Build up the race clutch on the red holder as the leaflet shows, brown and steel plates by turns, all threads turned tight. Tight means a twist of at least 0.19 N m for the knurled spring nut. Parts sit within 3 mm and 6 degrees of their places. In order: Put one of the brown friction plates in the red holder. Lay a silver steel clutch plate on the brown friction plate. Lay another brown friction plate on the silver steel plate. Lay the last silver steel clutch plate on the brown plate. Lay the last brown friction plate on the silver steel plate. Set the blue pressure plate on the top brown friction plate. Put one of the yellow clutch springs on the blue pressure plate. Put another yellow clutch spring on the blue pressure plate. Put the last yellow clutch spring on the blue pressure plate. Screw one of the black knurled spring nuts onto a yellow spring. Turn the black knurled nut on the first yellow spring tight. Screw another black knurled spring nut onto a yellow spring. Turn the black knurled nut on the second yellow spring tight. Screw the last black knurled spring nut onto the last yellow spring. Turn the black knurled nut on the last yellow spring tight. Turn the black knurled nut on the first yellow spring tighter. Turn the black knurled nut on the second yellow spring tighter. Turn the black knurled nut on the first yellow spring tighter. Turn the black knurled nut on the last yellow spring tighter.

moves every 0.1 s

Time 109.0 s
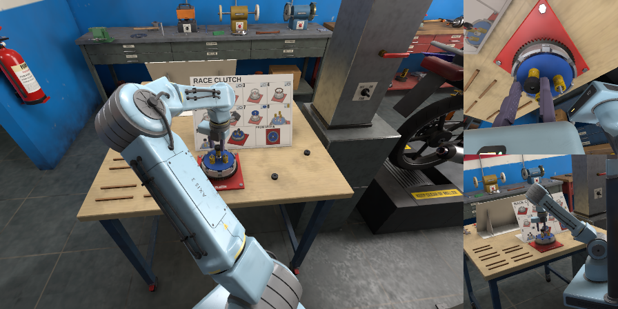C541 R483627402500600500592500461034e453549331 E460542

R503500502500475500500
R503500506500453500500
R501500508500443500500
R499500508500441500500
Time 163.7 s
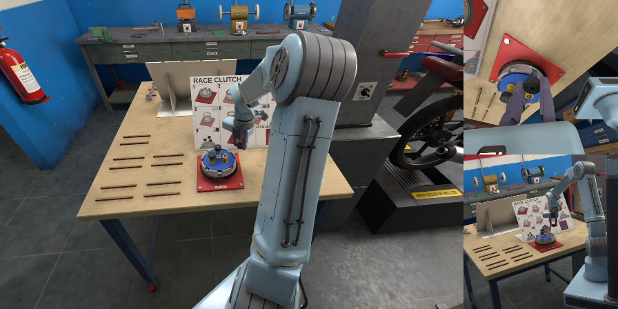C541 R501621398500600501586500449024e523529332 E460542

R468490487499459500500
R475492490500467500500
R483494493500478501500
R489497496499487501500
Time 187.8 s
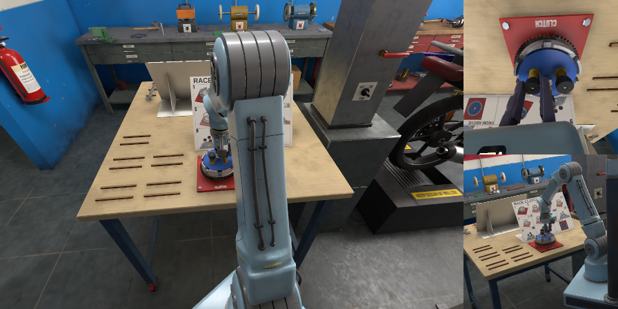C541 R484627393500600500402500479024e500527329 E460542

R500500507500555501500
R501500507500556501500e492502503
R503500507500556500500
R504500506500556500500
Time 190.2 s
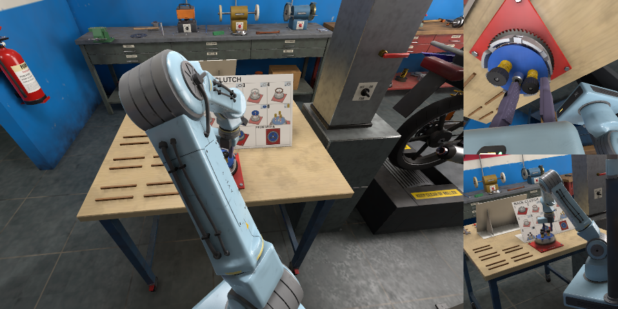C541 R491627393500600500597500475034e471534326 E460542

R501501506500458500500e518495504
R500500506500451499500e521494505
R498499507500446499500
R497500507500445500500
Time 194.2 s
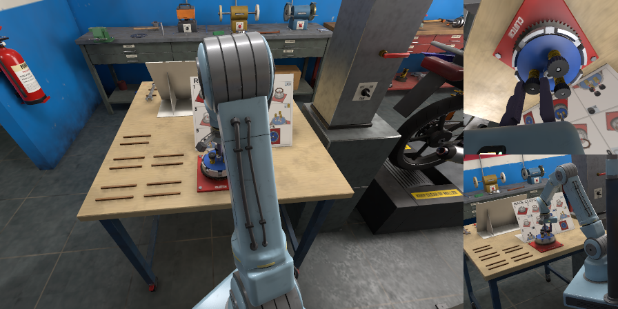C541 R485627395500600500415500553024e496528330 E460542

R507502503500557500500
R507502502500558500500
R507502500500559500500
R507502499499559500500
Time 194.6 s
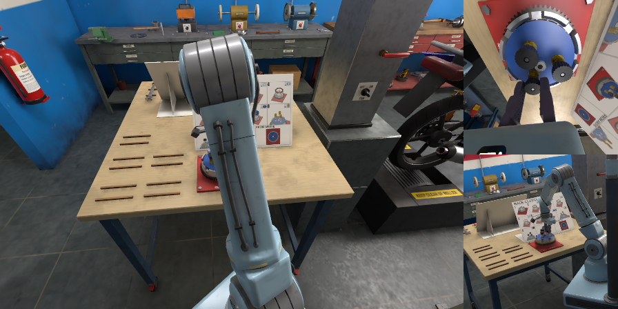C541 R486627396500600501483499599024e490529329 E460542

R507502498499558500500
R506502496500559500500
R505502495500559501500
R503502494500559501500
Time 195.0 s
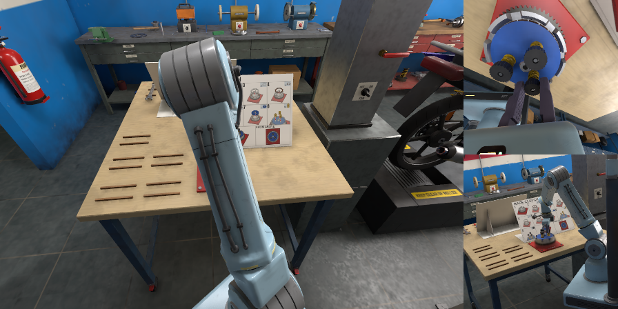C541 R489627396500600500564500577025e483531328 E460542

R503501494500559501500
R500501494500557500500e482504496
R499501493500558500500
R498501493500558500500
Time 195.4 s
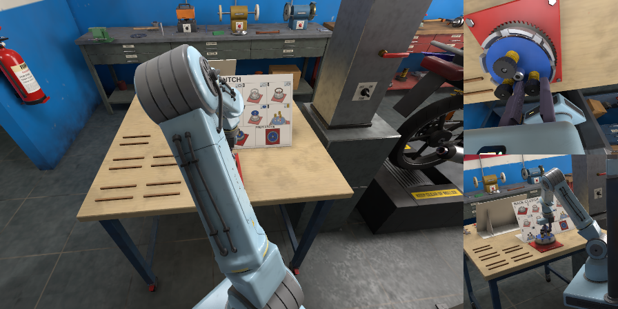C541 R490627394500600500600500503025e475533327 E460542

R496501494500558501500
R495501496500540501500
R495501498500518500500
hold
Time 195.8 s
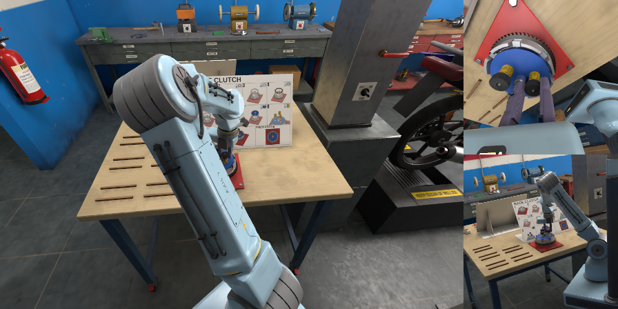C541 R490627393500600500591500458024e468536326 E460542

hold
R499498498500501501511
R502495497500498501500e499499496
R503490500500482500500e504497497
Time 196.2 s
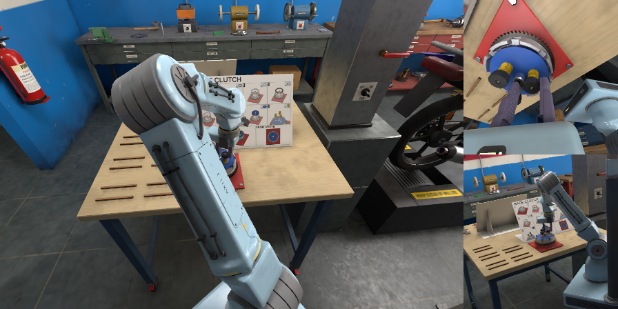C541 R491626393500600500593500463035e468536325 E460542

R502489505500465500500
R499490510500456500500
R494492515500451500500
R489495519500449500500
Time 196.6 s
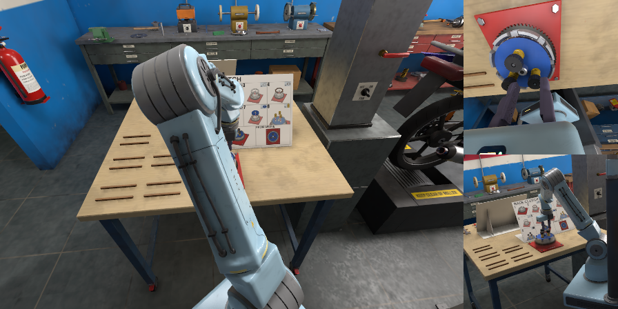C541 R489622398500600500595500530035e475533326 E460542

R486498522500448499500
R485501521500447499500
R485503518499448500500
R488505513500448500500
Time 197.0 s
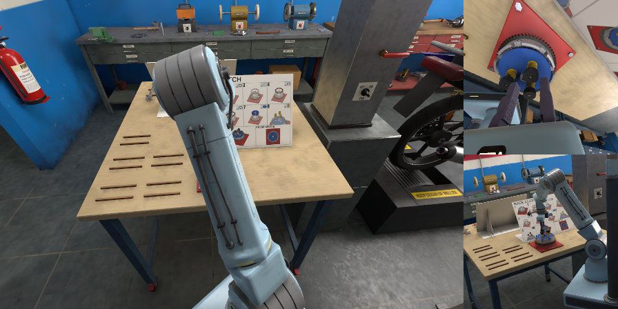C541 R482622406500600500544500590035e480534333 E460542

R490509508500447500500
R491510502500448500500
R493509499500448500480
R495506497500461500500
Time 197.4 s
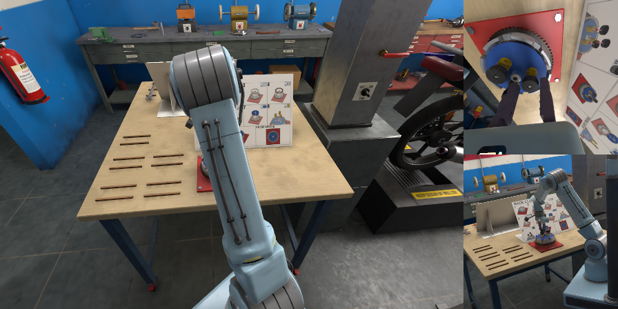C541 R479626407500600500470500595033e484535336 E460542

R498502498500482500500
R498500498500481500500
R496500499500462500500
R495500498500448500500
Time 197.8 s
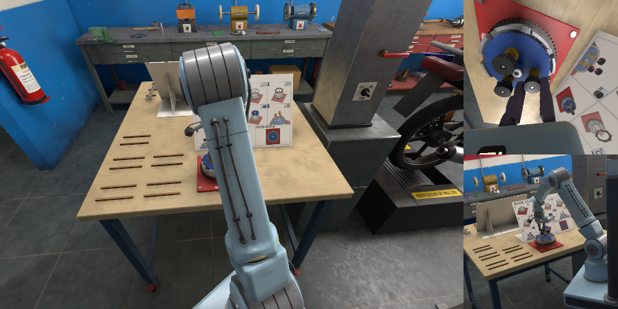C541 R478627405500600499431500572024e488534336 E460542

R496500497501444500500
R497500496501444500500
R498500495501443500500
R499500495500443500500
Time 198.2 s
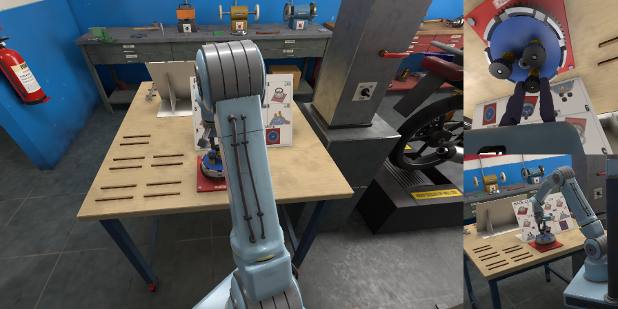C541 R477627403500600500400500495024e494532336 E460542

R500500495500443500500
R502500495501443500500
R503500496501445500500
R504500497501446499500
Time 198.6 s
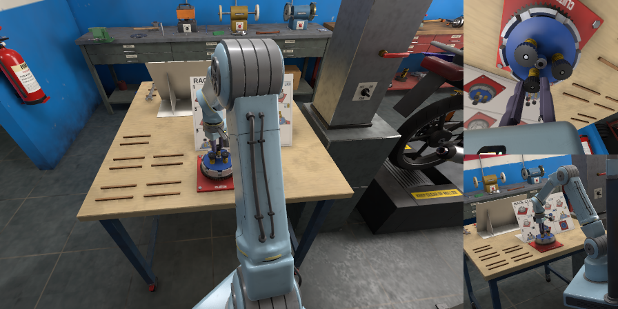C541 R478627401500600500438500422024e500531336 E460542

R504500497501446499500
R505500498500447499500
R506500499500447500500
R506500501500446500500
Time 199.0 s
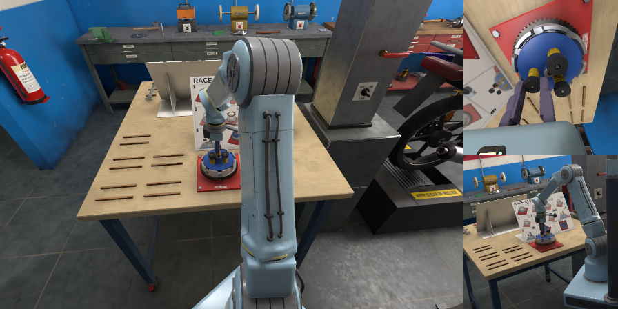C541 R480627400500600500514500401024e507531337 E460542

R506500502501447500500
R505500503501446500500
R505500504501445500500
R504500505500447500500e519505507
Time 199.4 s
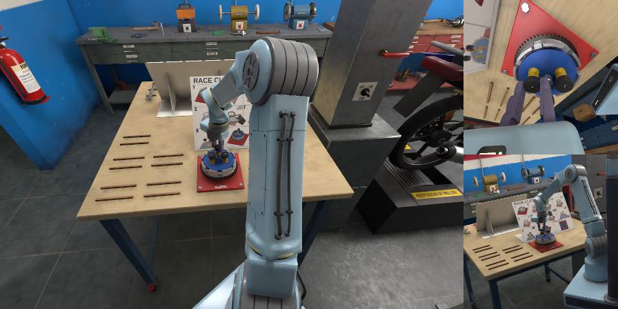C541 R483627401500600500582500442024e513532339 E460542

R503500506500445500500
R502500506501449500500
R501500504501469500500
R501500502500493500500
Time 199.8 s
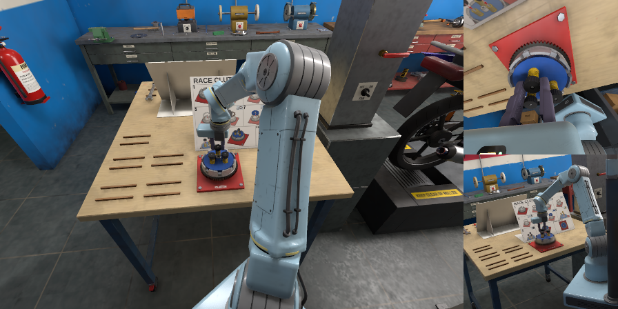C541 R483627403500600500600500497024e519534342 E460542

R500500499500521500500
R499500496500543500500
R497500497500552500500
R495500498500554501500
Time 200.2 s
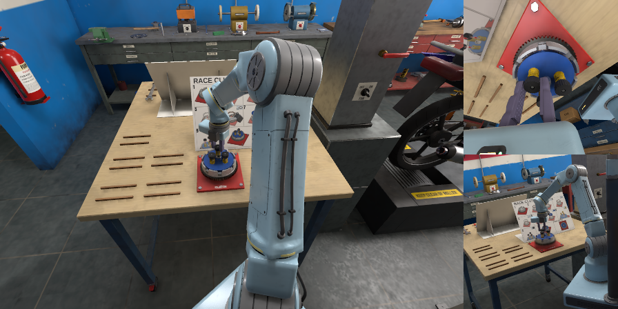C541 R482627401500600500580500440024e515533340 E460542

R494500500500554501500
R494500502500555500500
R494500504500555500500
R495500506501555500500
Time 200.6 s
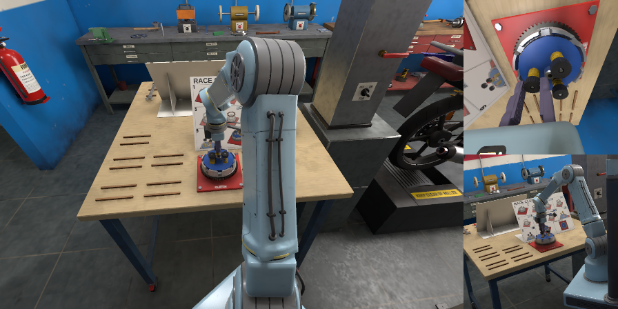C541 R480627400500600499511499401024e508531338 E460542

R496500506501555500500
R497500507501557500500
R498500508501558500500
R499500508501556500500
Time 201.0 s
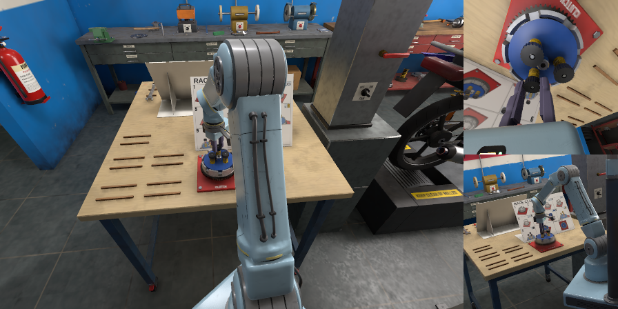C541 R478627401500600499433499426024e502531337 E460542

R501500508501556500500
R502500508501557500500
R503500507500557500500
R505500506500557500500
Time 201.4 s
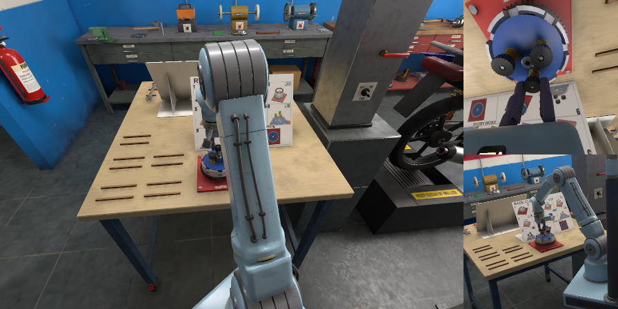C541 R477627403500600500400500501024e495532336 E460542

R506500505500556500500
R506500503500558500500
R507500502500559500500e489502499
R507500500500559500500
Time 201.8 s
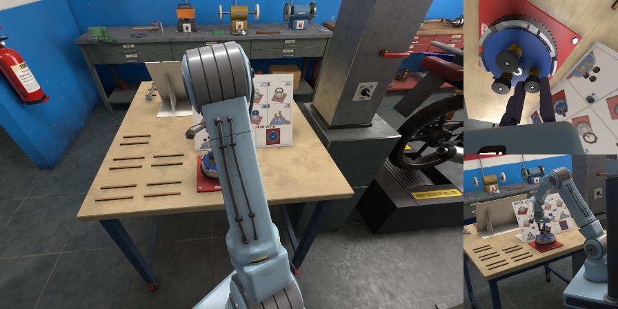C541 R478627405500600500436500576024e489533336 E460542

R507500499500560500500
R506500498499560501500
R505500496499560501500
R504500495500560500500
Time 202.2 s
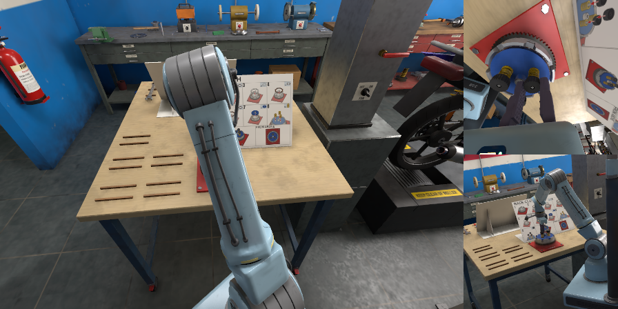C541 R481627405500600500520500598024e482535335 E460542

R503500495500559500500
R501500494500559501500
R500500494500560501500
R498500494500560501500
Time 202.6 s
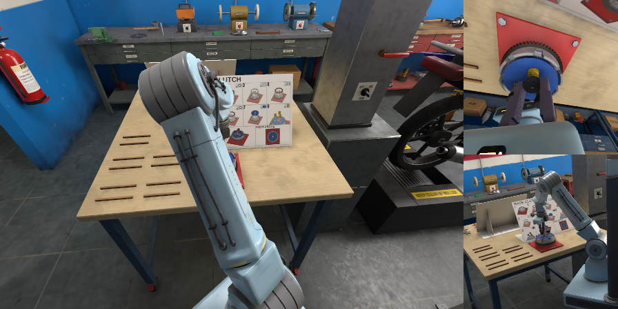C541 R482627404500600500588500547024e474537333 E460542

R497500495500560501500
R496500496500560501500
R495500495500558501500e475512496
R494500496500538501500
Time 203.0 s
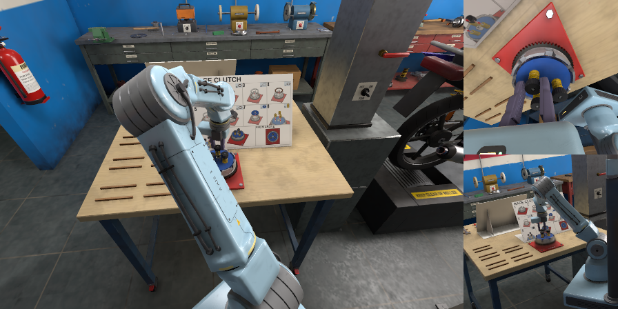C541 R483627403500600500594500467024e463542332 E460542

R494501498500514501500
hold
hold
R498499498500500501511
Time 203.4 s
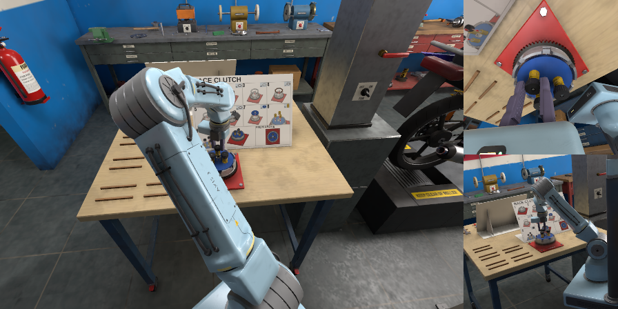C541 R483627402500600500592500462024e462543331 E460542

R502497497500497500500e500499497
R503492499500478500500e509493497
R502488502500458500500
R499489501500449500500
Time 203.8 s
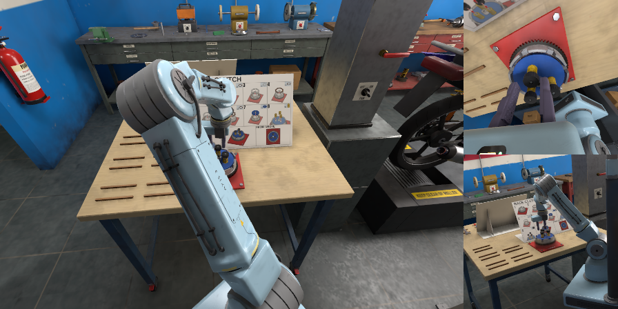C541 R484623402500600501600500503035e466539330 E460542

R494493497499447500500
R492496496499447500500
R492498496500446500500
R491500495500447500500
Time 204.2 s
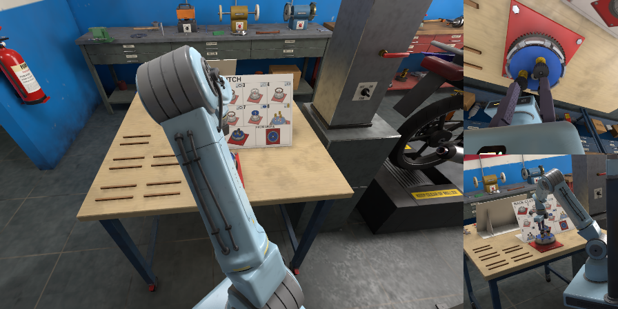C541 R480621400500600500566500575035e475534328 E460542

R489500494499447500500
R488501492500448500500
R487503490500447500500
R489506492500447499500
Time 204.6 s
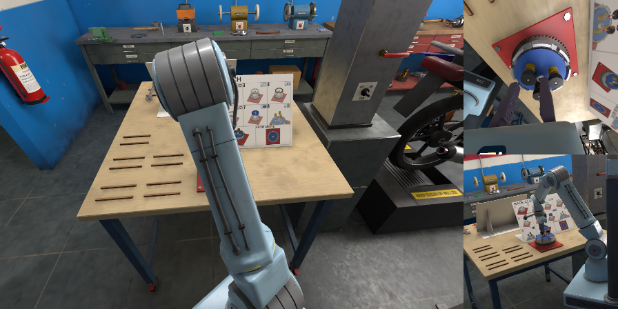C541 R475622397500600500493500600035e482530327 E460542

R491510495500447499500
R493510495500446500500
R496507495500451500480
R498504496500470500500
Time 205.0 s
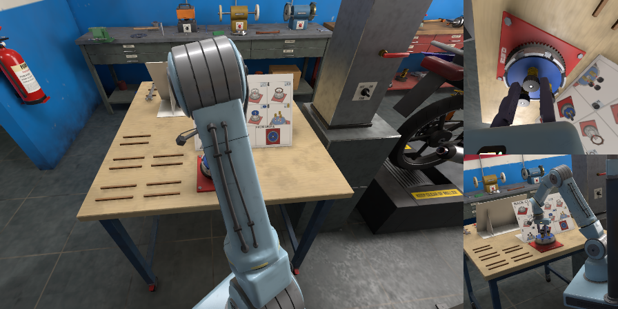C541 R473626395500600500427500568029e486530328 E460542

R499502498500485500500
R498501497500475500500
R497501496500455500500
R498501495500445499500
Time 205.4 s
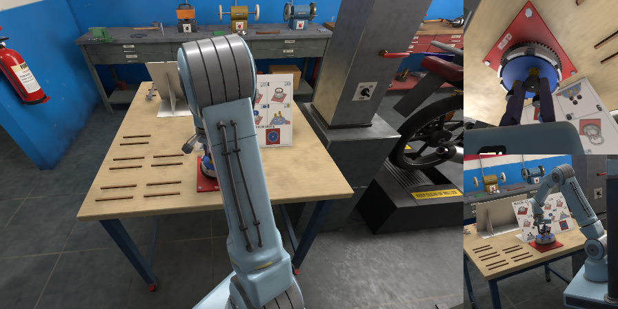C541 R473626393500600500403500525024e489529328 E460542

R499501494500443499500
R500501494500444500500
R501501495500445500500
R502501495500446500500
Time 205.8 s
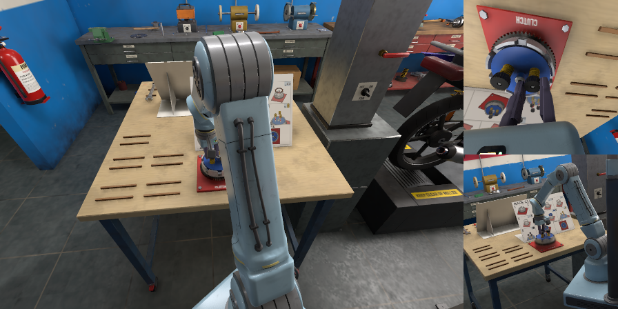C541 R473626391500600500417500444024e495528328 E460542

R503501496500445500500
R504501497500446500500
R505501497500447500500
R505501499501447499500
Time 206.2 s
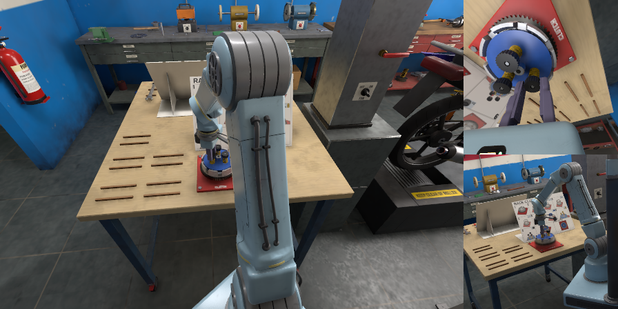C541 R475626389500600500484500401024e501527329 E460542

R506501500501447499500
R505500501500447500500
R505500502500448500500
R505501503500448500500
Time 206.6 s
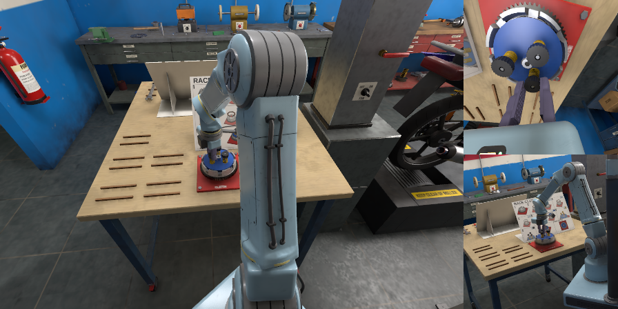C541 R477626390500600500559500419024e506527330 E460542

R504501504500448500500
R504501504500447500500
R502501505500447500500
R502501505500449500500
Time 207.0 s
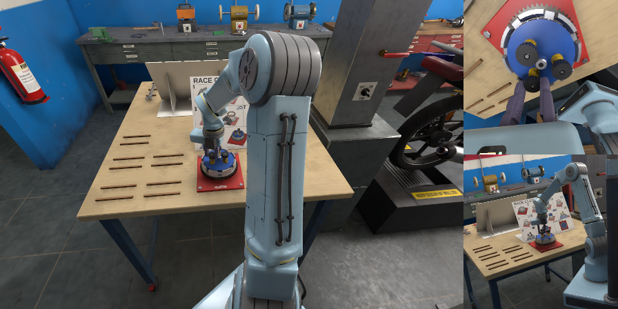C541 R479626392500600500599500486024e511528333 E460542

R501501503500468500500
R500501501500493500500
R500501498500521500500
R499501496500543500500
